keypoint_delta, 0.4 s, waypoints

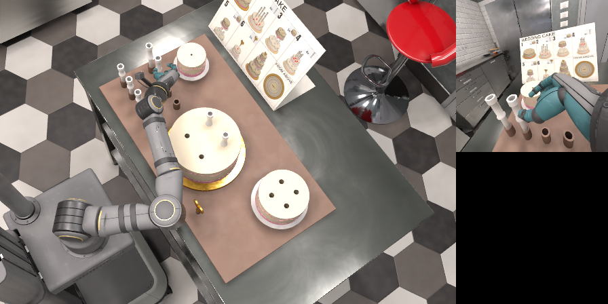R -95 1404 862, -36 56 75, 90 -1 43, 20, tips 13 17 104, 13 62 106, 5 37 62. Base. Camera 1570, 8 92 38, 100 -8 0

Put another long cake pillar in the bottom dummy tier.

R486522529507499504494499498t500506500i500494500m500500500 B500500500
